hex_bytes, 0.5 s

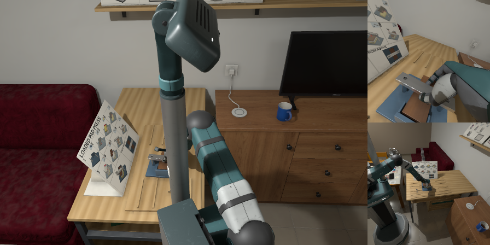R -135 1015 994, -41 91 7, 12 -2 99, 14, tips 15 26 125, 15 66 126, 6 45 63. Base. Camera 1099, -3 63 78, 100 4 0

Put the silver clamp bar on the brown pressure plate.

7CD7F98687F08057F7FFF800800800800800800800800800800800800
